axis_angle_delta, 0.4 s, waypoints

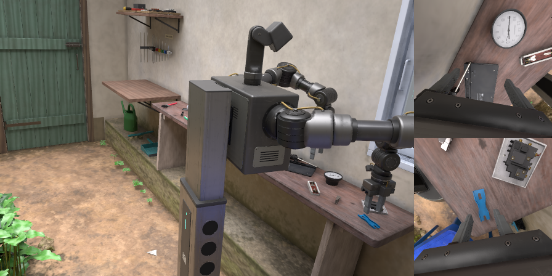R 484 -250 868, 0 0 -100, 100 -8 0, 46. L 543 180 917, 0 1 -100, -86 -52 0, 100. Base. Camera -533 -1081 1516, 34 88 -33, 94 -34 6

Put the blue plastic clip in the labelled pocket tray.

right position: 0.0 0.0 0.0
left position: 2.1 -11.5 -1.3; rotation: -0.07 -0.06 1.00 4.1; gripper: 10.3
base: 0.0 0.0 0.0
